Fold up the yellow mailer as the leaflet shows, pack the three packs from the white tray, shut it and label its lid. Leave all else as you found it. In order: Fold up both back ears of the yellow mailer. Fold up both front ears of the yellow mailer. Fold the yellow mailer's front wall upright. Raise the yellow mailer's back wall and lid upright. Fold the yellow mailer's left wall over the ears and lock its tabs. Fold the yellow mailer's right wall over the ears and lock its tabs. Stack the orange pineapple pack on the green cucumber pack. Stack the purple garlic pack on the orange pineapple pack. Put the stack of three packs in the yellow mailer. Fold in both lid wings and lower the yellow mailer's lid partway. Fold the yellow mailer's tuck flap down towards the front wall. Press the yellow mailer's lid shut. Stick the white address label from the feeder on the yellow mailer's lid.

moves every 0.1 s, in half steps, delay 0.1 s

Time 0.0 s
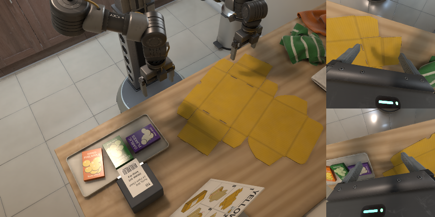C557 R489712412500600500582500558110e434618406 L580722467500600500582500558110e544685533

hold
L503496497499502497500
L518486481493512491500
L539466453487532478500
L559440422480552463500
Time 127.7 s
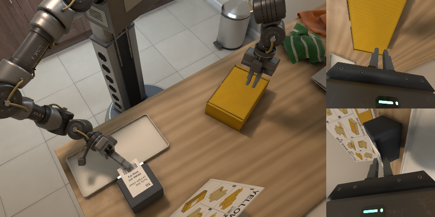C557 R466724336580529447483595525014e380653359 L574702406488598482583500445013e570619478

hold
R502500501500500500497
hold
R502502501500500500497
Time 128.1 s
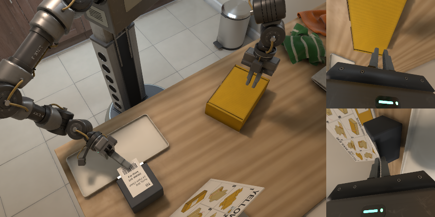C557 R466724335580528447483595525005e381653359 L574702406488598482583500445013e570619478

hold
R499512502
hold
hold
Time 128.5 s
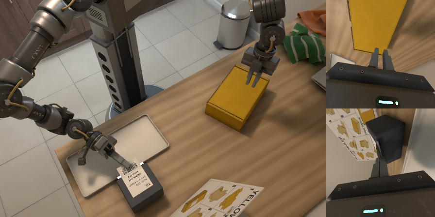C557 R466723335580526447484596524000e381653359 L574702406488598482583500445013e570619478

hold
hold
R499508504
R498492506
R494472511
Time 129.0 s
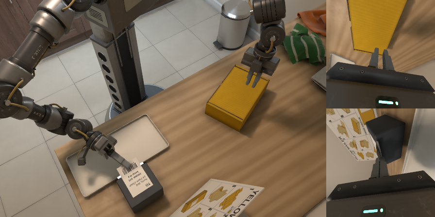C557 R466722335580527447484596524000e380652359 L574702406488598482583500445013e570619478

R488444521
R490430528
R511442538500496500500
R538464546502494501500
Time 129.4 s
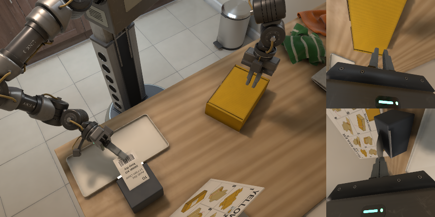C557 R465710341580528448483595525000e373644362 L574702406488598482583500445013e570619478

R565484554502492501500
R582496560500490500500
R589498565500490500500
R588498567500490500500e568558478
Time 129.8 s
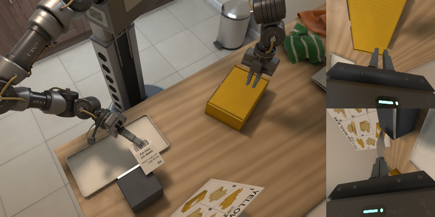C557 R481708353583529453481595525000e381652359 L574702406488598482583500445013e570619478

R588498567500490500500e576558479
R587498564500490500500e582560486
R589498565500490500500e584562491
R586498566500490500500e586560498
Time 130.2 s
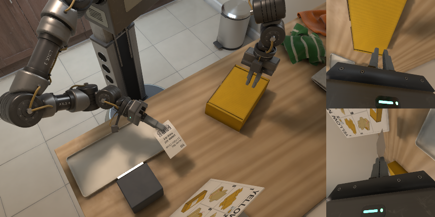C557 R500708367587529460479595523000e399665355 L574702406488598482583500445013e570619478

R586498566500490500500e588558503
R588498567500490500500e593556509
R587498564500490500500e593550513
R588496567500490500500e596544517
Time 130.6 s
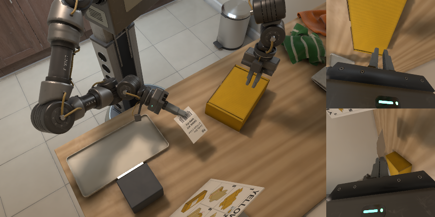C557 R519708381589530466477595521000e418677357 L574702406488598482583500445013e570619478

R586498566500490500500e595536520
R586498566500490500500e592528521
R586498566500490500500e592522523
R586496566500490500500e591514525
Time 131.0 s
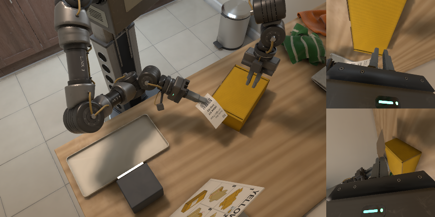C557 R537707395592529473475595520000e439683362 L574702406488598482583500445013e570619478

R584498566500490500500e588504526
R584498566500490500500e586498526
R584498566500490500500e582492526
R580498562500490500500e574488525
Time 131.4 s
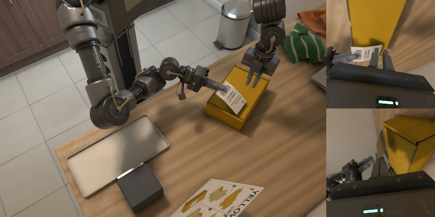C557 R556707409593529479474595518000e457684368 L574702406488598482583500445013e570619478

R549498540e546490515
hold
hold
R496498499
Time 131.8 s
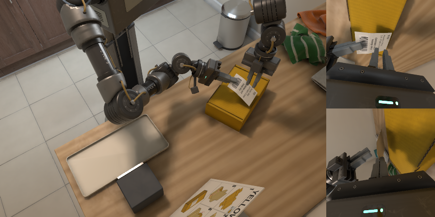C557 R562707414594529482474595517000e463683370 L574702406488598482583500445013e570619478

hold
R502502501 L502504501
R499520502 L501520503
R496536505 L497538501
